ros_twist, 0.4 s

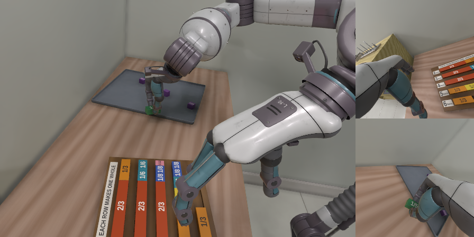R 703 -336 83, 1 -3 -100, 28 -96 3, 9, tips 22 37 153, 24 77 154, 9 55 82. L 650 233 261, 0 0 -100, -98 -18 0, 119, tips 22 14 152, 30 -130 154, 6 -130 154. Base. Camera 799 489 543, -19 -84 -51, -98 15 13

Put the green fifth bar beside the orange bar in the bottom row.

right_twist: {linear: {x: -0.058, y: 0.233, z: 0.000}, angular: {x: -0.06, y: -0.06, z: 0.76}}
right_gripper: {position: 0.000}
right_thumb: {thumb_x: 0.000, thumb_y: -0.001, thumb_z: 0.001}
right_index: {index_x: 0.000, index_y: 0.001, index_z: 0.000}
right_middle: {middle_x: 0.000, middle_y: 0.001, middle_z: -0.006}
left_twist: {linear: {x: 0.000, y: 0.000, z: 0.000}, angular: {x: 0.00, y: 0.00, z: 0.00}}
left_gripper: {position: 0.119}
left_thumb: {thumb_x: 0.000, thumb_y: 0.000, thumb_z: 0.000}
left_index: {index_x: 0.000, index_y: 0.000, index_z: 0.000}
left_middle: {middle_x: 0.000, middle_y: 0.000, middle_z: 0.000}
cmd_vel: {linear: {x: 0.000, y: 0.000}, angular: {z: 0.000}}
